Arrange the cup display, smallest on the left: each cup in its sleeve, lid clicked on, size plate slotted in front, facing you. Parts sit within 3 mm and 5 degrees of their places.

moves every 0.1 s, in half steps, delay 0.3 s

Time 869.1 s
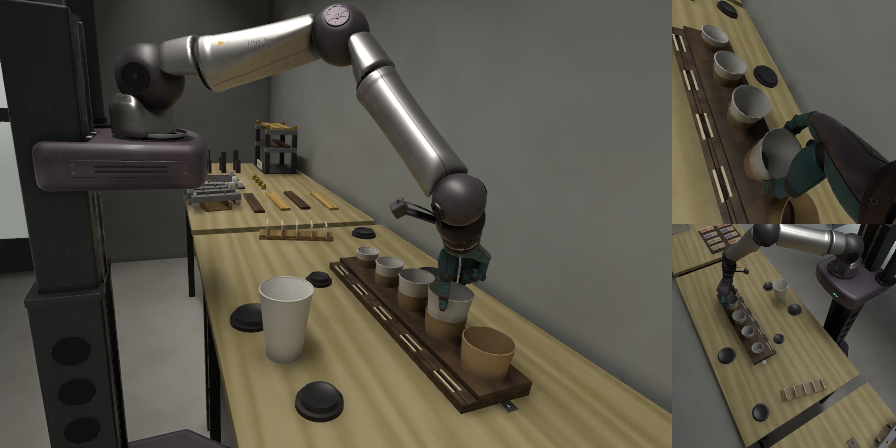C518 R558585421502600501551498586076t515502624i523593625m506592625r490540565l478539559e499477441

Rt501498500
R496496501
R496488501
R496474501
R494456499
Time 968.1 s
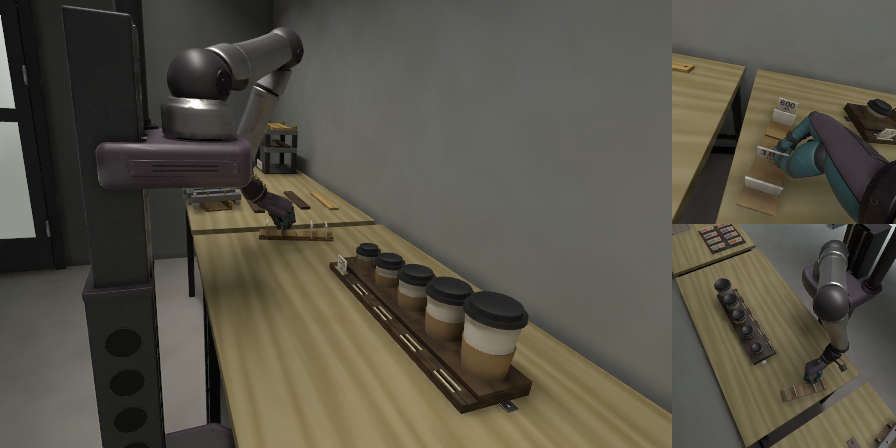C518 R465601553506591541600492504000t515539625i523551626m506553625r490540565l479539559e464475532

R523454503i498493496r500500497l500500498
R550446498i498491496r500501497l500500498
R575442489502498500500
R596444467502496500500t502518493m500492496r500501497l500501498
R603450444504492499500
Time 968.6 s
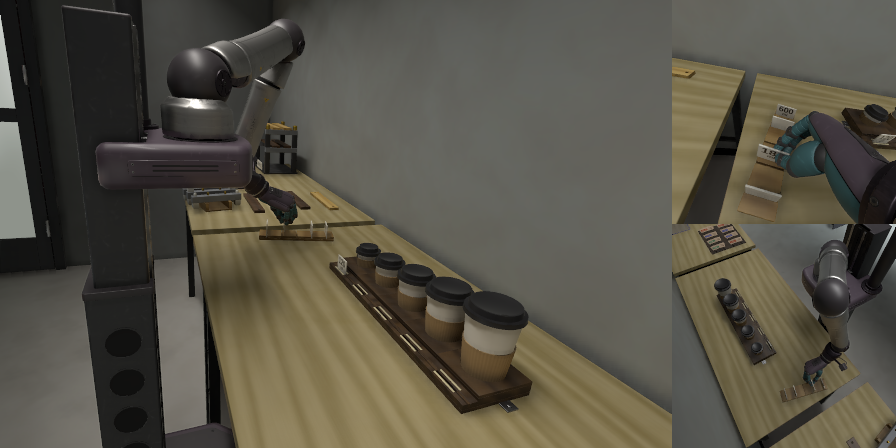C518 R467596553506591541600492504000t515541624i524553625m506554625r490540560l479540554e465471531

R601460418504492501500
R592468401504490501500r500501499l500501499
R582478386505490503500
R573484380505488503500
R564490373505488503500r499502499
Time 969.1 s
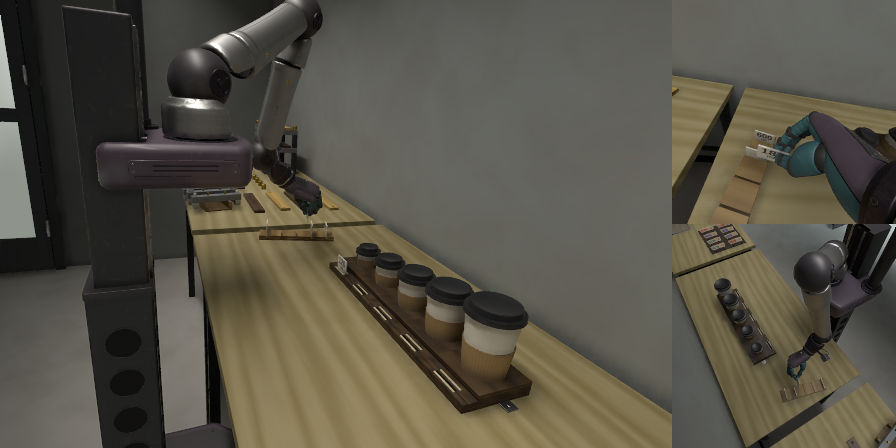C518 R485586546504590543599492507000t515541624i524553625m507554625r490541557l478540552e476458519

R557494370504488501500
R549498367504488501500
R544502366504488501500
R540506364505490503500
R538510363503490504500e564524401
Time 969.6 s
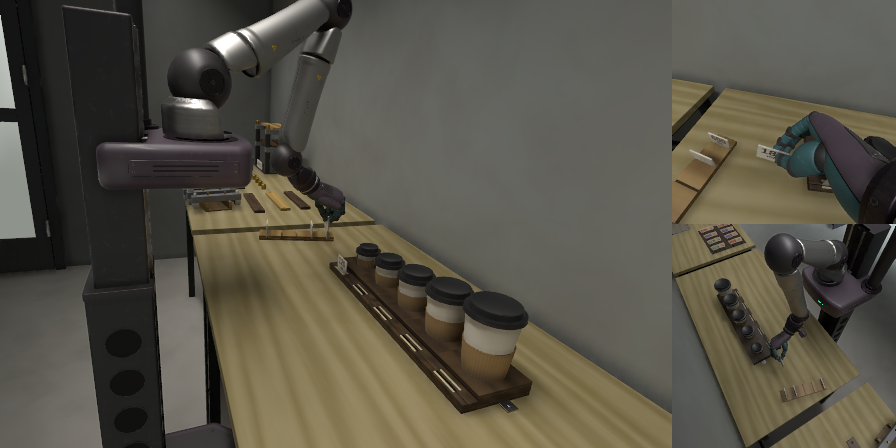C518 R501583520499589545599493515000t515541624i524553625m507554625r490543556l478541551e493456502

R536514363503490504500e558528402
R534518363503490504500e552534403
R532522364503490504500e546538404
R530526366503490504500e540544405
R531532372502490502500e537548411
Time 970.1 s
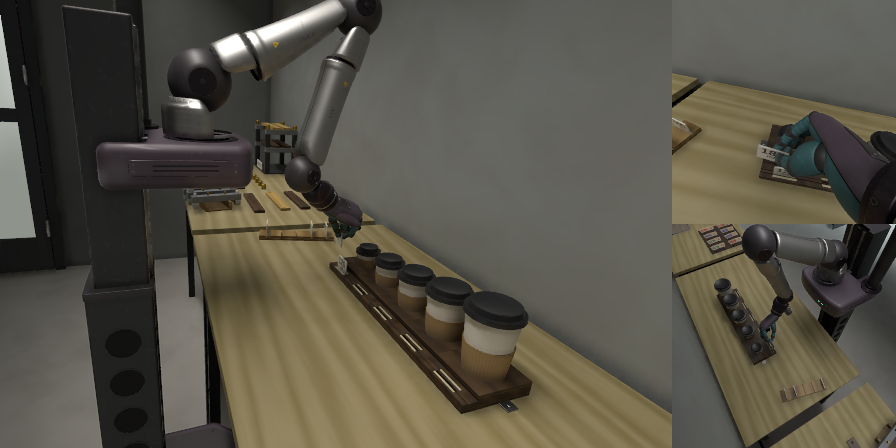C518 R509584495494588547597495522000t515541624i524553625m507554625r489543556l478541551e507460482

R533536384502492502500e530550421
R537540409e525550441
R537538440
R534532473500498500500
R527524492
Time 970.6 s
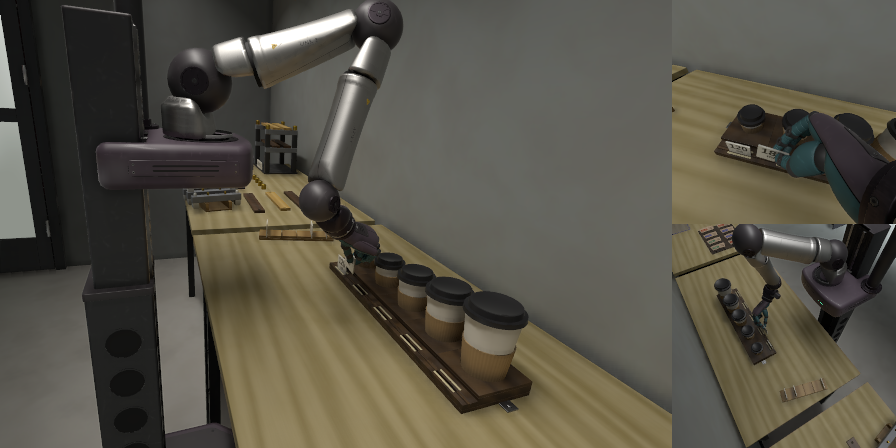C518 R516591466489587548596496528000t515541624i524553625m507554625r489543556l478541551e516469463

R516514502
R509506503
hold
R500500502
R500500500
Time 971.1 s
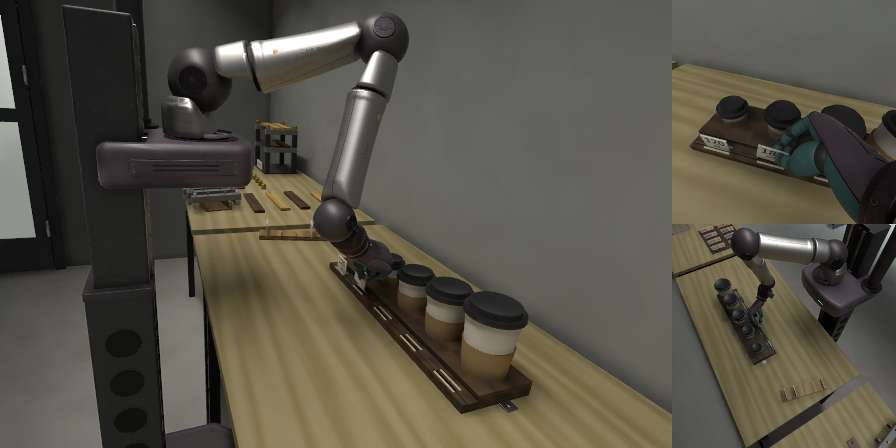C518 R523596461488587548595496530000t515541624i524553625m507554625r489543556l478541551e519475458

Rt503518493m498492496
hold
hold
R498500500498502500500
R496500501
R496502501496504501500
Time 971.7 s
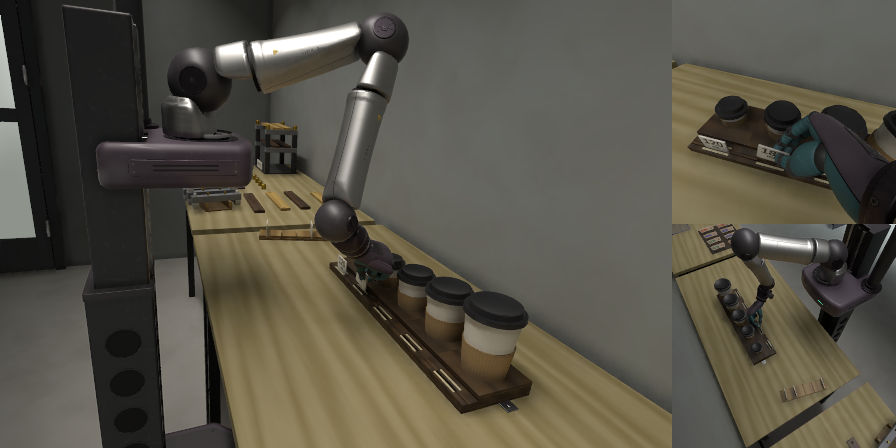C518 R523597461488587548596496529000t515541624i524553626m506554625r489543556l478541551e519476458

R496502499494504501500
R496504499
R498506500
R498508500
R500508500
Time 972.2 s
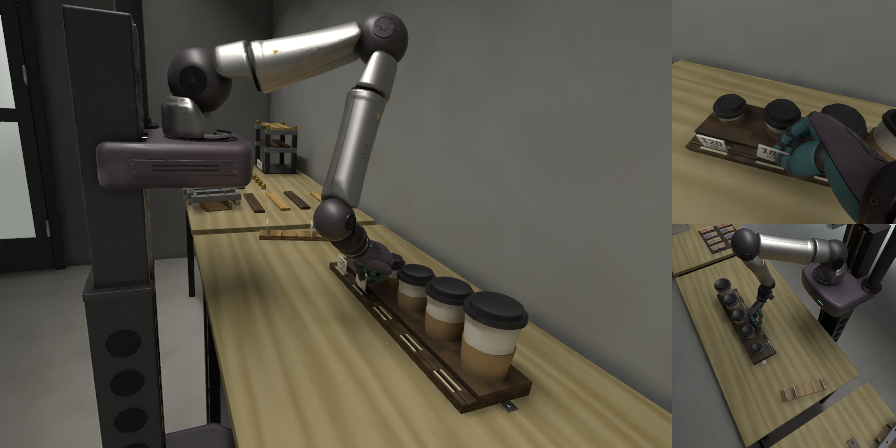C518 R523597461489588546596498527000t515541624i524553626m506554625r489543556l478541551e519475459

R499506496
R499504494500500498500
R499504496495500497500
R498506500491500495500
R497506505487500494500
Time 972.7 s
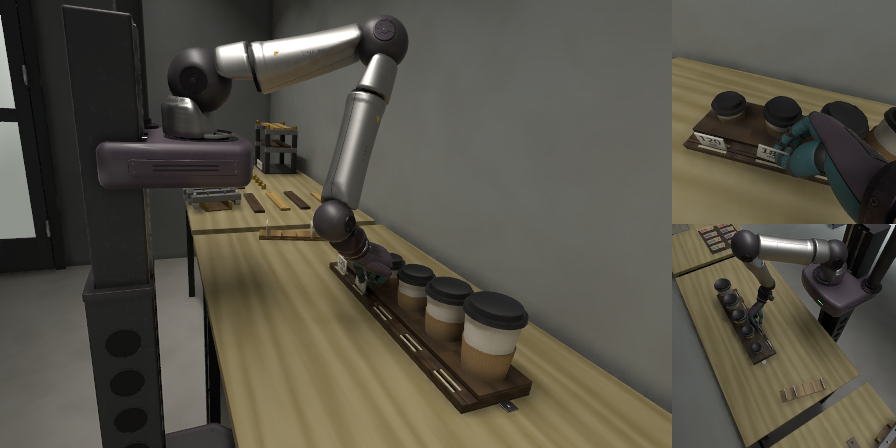C518 R523599461489588546596498527000t515541624i524553626m506554625r489543556l478541551e519476460

R495508507485500494500
R495506505487500496500
R497504505491500497500t502514495i498492497m500494497
Rt501505498i499497499m500498499
R498500500498500498500t500499500i500501500m500501500
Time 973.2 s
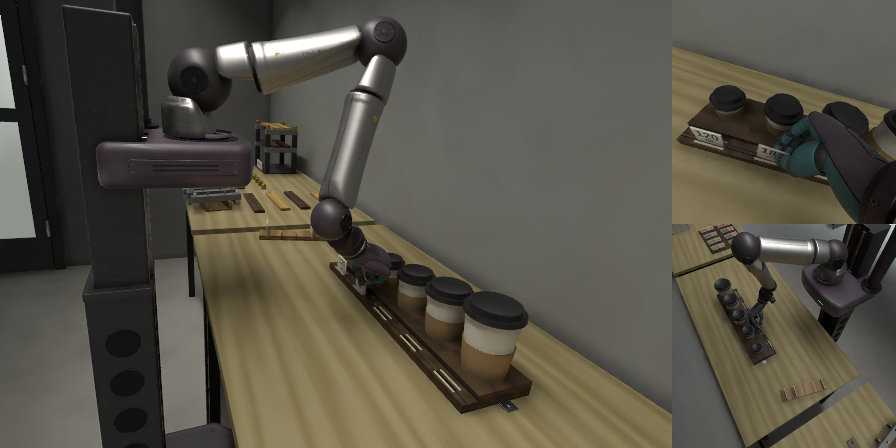C518 R523600461492592539596497527000t515541624i524553626m506554625r489543556l478541551e519477462

Rt500497500i500503500m500503500
Rt500495500i500505500m500505500
Rt500494500i500508500m500507500r500498504l500499502
Ri500505500m500504500r500499503l501498505
Rt500498500m500501500r500498507l500499504
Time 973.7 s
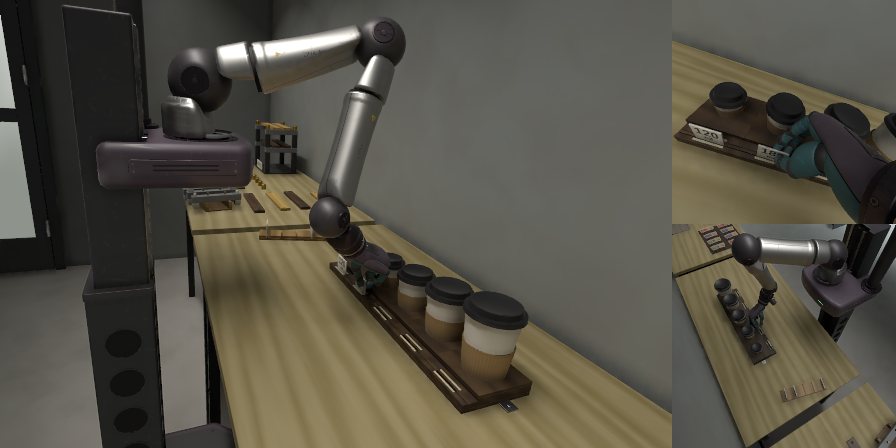C518 R523601462493593537596496528002t515538624i524555626m506556625r489543556l478541551e518476464

Ri499500500r500500504
Rr500500504l500500502
Rr500500502
Rr500500502l501500502
Rr500500502l501500502
